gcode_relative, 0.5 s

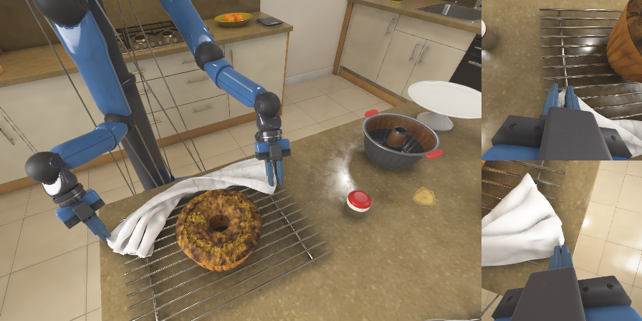R 253 -538 27, 44 -15 -88, -33 -94 0, 3. L 650 -232 64, 28 -48 -83, -86 -51 0, 16. Camera 745 -711 614, -28 67 -69, 93 36 -4

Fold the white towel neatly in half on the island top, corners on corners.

T1 G91 G1 X-0.5 Y0.0 Z4.8 A-1.4 B-3.2 C1.3 S0.4
T2 G91 G1 X-1.6 Y1.9 Z10.7 A0.7 B0.2 C1.0 S46.3
